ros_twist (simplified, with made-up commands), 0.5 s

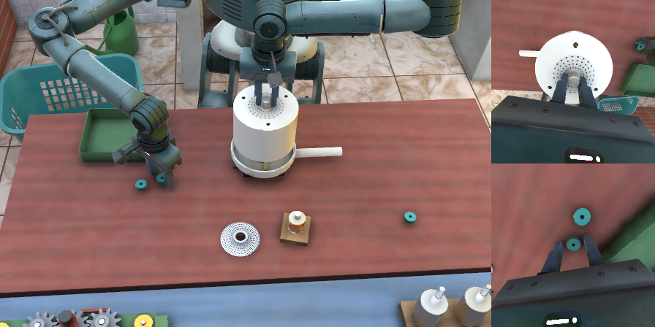R 435 -198 24, -1 0 -100, -57 -82 0, 41. L 347 35 218, 0 1 -100, -1 -100 -1, 21. Base. Camera 1194 72 1053, -62 -6 -78, -11 99 1

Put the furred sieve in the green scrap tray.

right_twist: {linear: {x: -0.026, y: 0.071, z: 0.182}, angular: {x: 0.00, y: -0.01, z: 0.30}}
right_gripper: {position: 0.047}
left_twist: {linear: {x: 0.025, y: 0.053, z: 0.186}, angular: {x: 0.00, y: 0.00, z: 0.00}}
left_gripper: {position: 0.015}
cmd_vel: {linear: {x: 0.000, y: 0.000}, angular: {z: 0.000}}
